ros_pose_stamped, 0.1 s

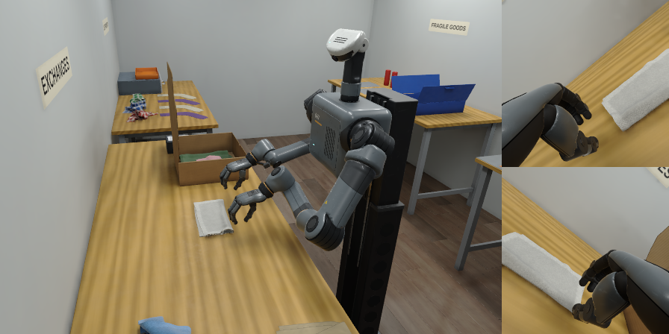R 398 -318 93, 30 2 -95, 95 0 30, 30, tips 17 23 123, 26 70 125, 6 70 124, -15 70 121. L 414 -55 92, 24 -1 -97, -97 3 -24, 30, tips 17 -23 123, 26 -70 125, 6 -71 124, -15 -70 121. Base. Camera 691 1153 860, -23 -88 -41, -97 25 1
right_pose: {position: {x: 0.3977, y: -0.3182, z: 0.0934}, orientation: {x: 0.697, y: 0.701, z: 0.113, w: 0.101}}
right_gripper: {position: 0.0305}
right_thumb: {thumb_x: 0.0170, thumb_y: 0.0231, thumb_z: 0.1233}
right_index: {index_x: 0.0256, index_y: 0.0699, index_z: 0.1245}
right_middle: {middle_x: 0.0056, middle_y: 0.0702, middle_z: 0.1245}
right_ring: {ring_x: -0.0146, ring_y: 0.0701, ring_z: 0.1214}
left_pose: {position: {x: 0.4142, y: -0.0550, z: 0.0922}, orientation: {x: -0.691, y: 0.712, z: -0.089, w: 0.083}}
left_gripper: {position: 0.0304}
left_thumb: {thumb_x: 0.0172, thumb_y: -0.0233, thumb_z: 0.1233}
left_index: {index_x: 0.0256, index_y: -0.0699, index_z: 0.1246}
left_middle: {middle_x: 0.0056, middle_y: -0.0705, middle_z: 0.1242}
left_ring: {ring_x: -0.0147, ring_y: -0.0704, ring_z: 0.1212}
base: {forward: 0.0000, left: 0.0000, turn_left: 0.000}

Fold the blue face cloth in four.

right_pose: {position: {x: 0.3931, y: -0.3166, z: 0.1016}, orientation: {x: 0.699, y: 0.702, z: 0.104, w: 0.092}}
right_gripper: {position: 0.0303}
right_thumb: {thumb_x: 0.0170, thumb_y: 0.0228, thumb_z: 0.1239}
right_index: {index_x: 0.0257, index_y: 0.0701, index_z: 0.1245}
right_middle: {middle_x: 0.0056, middle_y: 0.0701, middle_z: 0.1245}
right_ring: {ring_x: -0.0151, ring_y: 0.0702, ring_z: 0.1214}
left_pose: {position: {x: 0.4125, y: -0.0428, z: 0.1010}, orientation: {x: -0.697, y: 0.710, z: -0.075, w: 0.073}}
left_gripper: {position: 0.0302}
left_thumb: {thumb_x: 0.0172, thumb_y: -0.0226, thumb_z: 0.1233}
left_index: {index_x: 0.0258, index_y: -0.0697, index_z: 0.1242}
left_middle: {middle_x: 0.0056, middle_y: -0.0710, middle_z: 0.1248}
left_ring: {ring_x: -0.0151, ring_y: -0.0706, ring_z: 0.1214}
base: {forward: 0.0000, left: 0.0000, turn_left: -0.001}
